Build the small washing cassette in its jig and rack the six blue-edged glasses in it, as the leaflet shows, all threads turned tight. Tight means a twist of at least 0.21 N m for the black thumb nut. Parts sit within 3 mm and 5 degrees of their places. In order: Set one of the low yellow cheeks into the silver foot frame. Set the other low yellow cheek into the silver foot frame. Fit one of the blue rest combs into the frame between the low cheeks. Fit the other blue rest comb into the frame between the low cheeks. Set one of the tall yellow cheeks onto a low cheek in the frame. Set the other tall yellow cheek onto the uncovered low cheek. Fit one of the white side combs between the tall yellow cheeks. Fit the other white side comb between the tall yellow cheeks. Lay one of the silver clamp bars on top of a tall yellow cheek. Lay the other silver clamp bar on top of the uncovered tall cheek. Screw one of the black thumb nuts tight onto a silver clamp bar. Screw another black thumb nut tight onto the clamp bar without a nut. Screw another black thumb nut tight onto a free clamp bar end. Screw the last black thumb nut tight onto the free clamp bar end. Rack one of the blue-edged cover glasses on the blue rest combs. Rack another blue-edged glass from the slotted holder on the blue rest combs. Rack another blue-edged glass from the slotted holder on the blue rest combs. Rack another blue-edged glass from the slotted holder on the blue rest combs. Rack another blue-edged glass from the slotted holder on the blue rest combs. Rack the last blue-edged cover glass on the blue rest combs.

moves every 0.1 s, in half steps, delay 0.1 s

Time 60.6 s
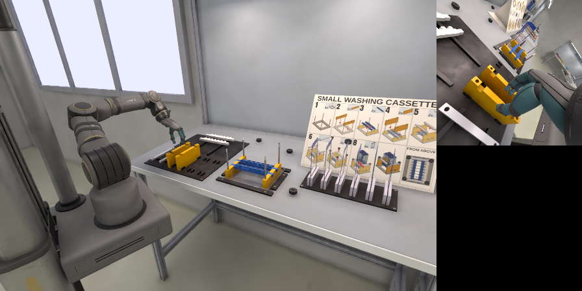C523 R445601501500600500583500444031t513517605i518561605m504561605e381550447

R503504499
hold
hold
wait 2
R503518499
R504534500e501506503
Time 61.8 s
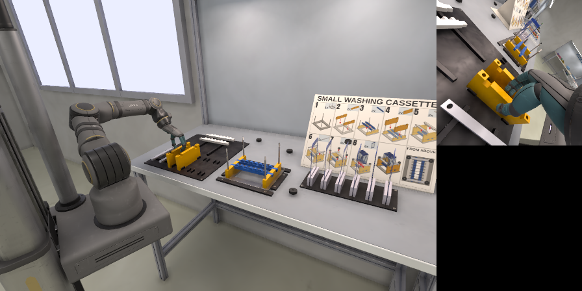C523 R446609502500600500583500444031t513517605i518561605m504561605e382551448

hold
hold
Rt500507500i500494500m500494500
Rt501515500i501491501m499489500
Ri500491501m500489500
Ri500492500
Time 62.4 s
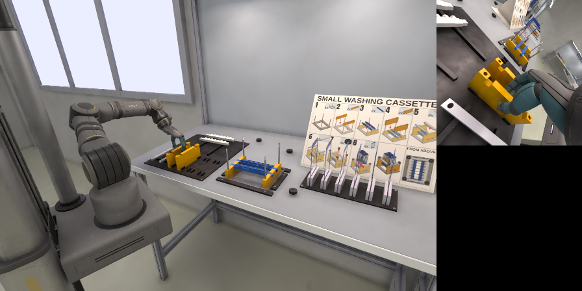C523 R446610502500600500583500444021t513523605i518557606m504556606e382550448

Rt500508499m500496499
Rt500513497i500495499m500494498
Rt501517495i500493498m500492497
Rt501520493i499491497m500490496
Rt500519492i499489495m500488494
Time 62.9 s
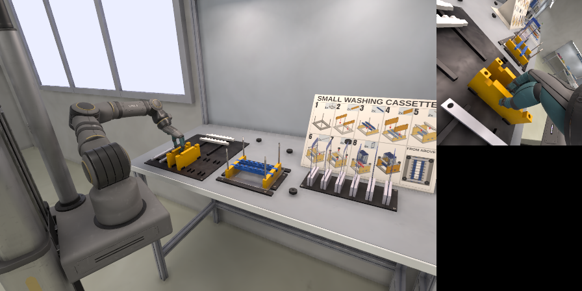C523 R446609502500600500583500444010t513530606i518552606m503551606e382550448

Ri499487495m501486493
hold
hold
R503482499
R503464499
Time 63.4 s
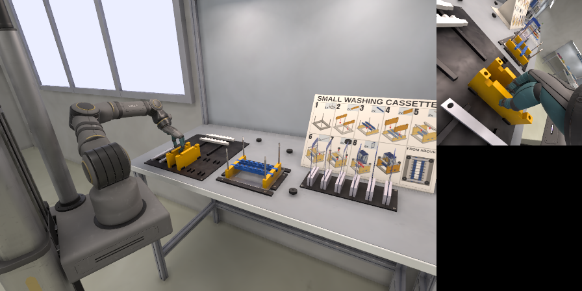C523 R446610502500600500583500444009t513528605i518550605m504549605e382550448

R503446499
R501438498
R500444500
R500456500
hold
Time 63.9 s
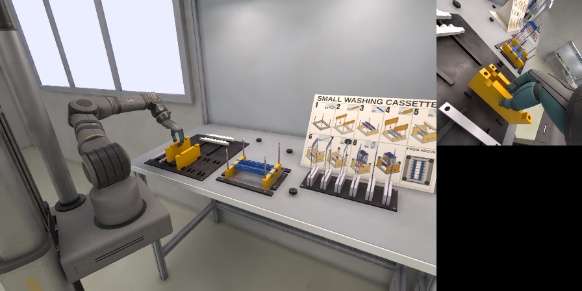C523 R446601502500600500583500444009t513528605i518549605m504549605e382547447

R503486499
hold
hold
hold
hold
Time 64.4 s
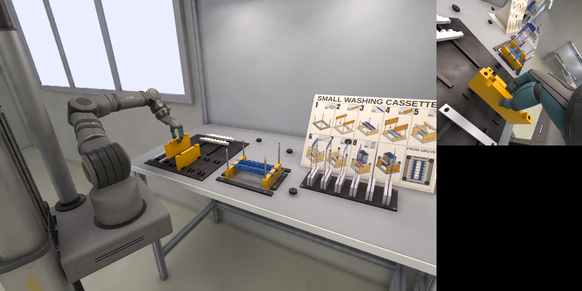C523 R446598502500600500583500444009t513528605i518549605m504549605e383546446

R506476496
R517454490
R550438476
R585436458499500502500
R620442443
R639450433
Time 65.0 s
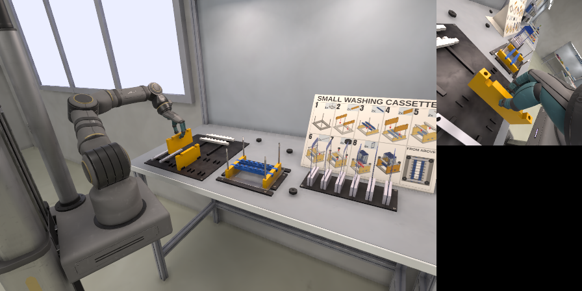C523 R451591499500600500583500444009t513528605i518549605m504549605e385543446

R648454428501500503500
R649456427
R651458426
R651458426
R649460427499500502500
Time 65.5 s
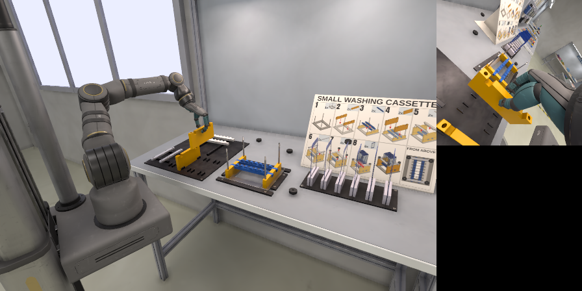C523 R478582486498600500583502444009t513528605i518549605m504549605e396536447

R644462429
R628468435
R605478447500498500500
R570492464
R539506480
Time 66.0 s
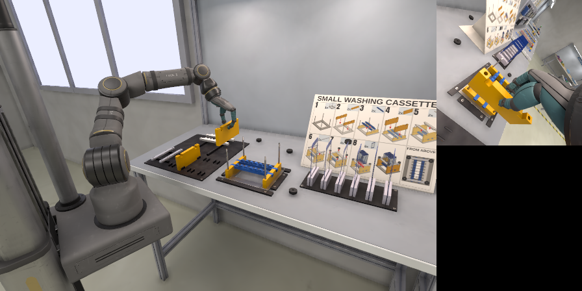C523 R504576473497600500583503444009t513528605i518549605m504549605e413532449

R515512491
R506510496
R501506498
hold
hold
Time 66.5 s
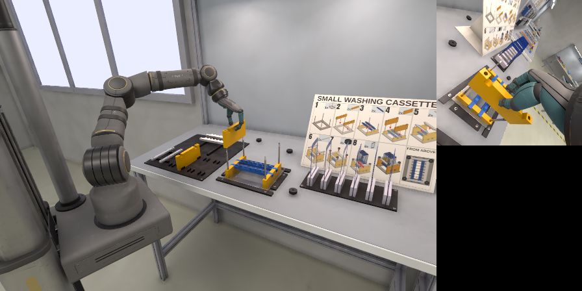C523 R509577471497600500583502445009t513528605i518549605m504549605e416533450

hold
hold
R503502499
R503504499502500501500
R503506497
R503506497
